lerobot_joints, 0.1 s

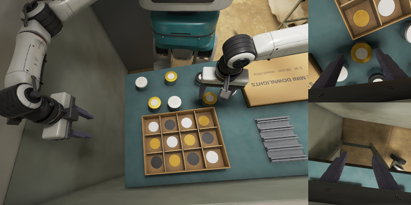R joints 91 37 -84 67 -92 97 -78, 578 -281 938, 0 0 -100, -95 -30 0, 63. L joints 102 45 -108 126 -88 78 -98, 354 164 875, 0 0 -100, 5 -100 0, 80. Torso joints 331. Base. Camera 619 59 1425, -33 -21 -92, -21 97 -14
{"right_j1.pos": 91.1, "right_j2.pos": 37.0, "right_j3.pos": -83.8, "right_j4.pos": 67.0, "right_j5.pos": -92.0, "right_j6.pos": 96.5, "right_j7.pos": -77.7, "right_grip.pos": 49, "left_j1.pos": 102.1, "left_j2.pos": 45.2, "left_j3.pos": -108.0, "left_j4.pos": 125.6, "left_j5.pos": -88.4, "left_j6.pos": 77.5, "left_j7.pos": -98.2, "left_grip.pos": 63, "t1.pos": 331.2, "forward.pos": 0.0, "left.pos": 0.0, "turn_left.pos": 0.0}

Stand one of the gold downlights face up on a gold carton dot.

{"right_j1.pos": 91.1, "right_j2.pos": 37.0, "right_j3.pos": -83.8, "right_j4.pos": 67.0, "right_j5.pos": -92.0, "right_j6.pos": 96.5, "right_j7.pos": -77.7, "right_grip.pos": 49, "left_j1.pos": 101.9, "left_j2.pos": 44.9, "left_j3.pos": -108.0, "left_j4.pos": 125.5, "left_j5.pos": -88.6, "left_j6.pos": 77.4, "left_j7.pos": -98.1, "left_grip.pos": 63, "t1.pos": 331.2, "forward.pos": -0.2, "left.pos": 0.0, "turn_left.pos": 0.0}
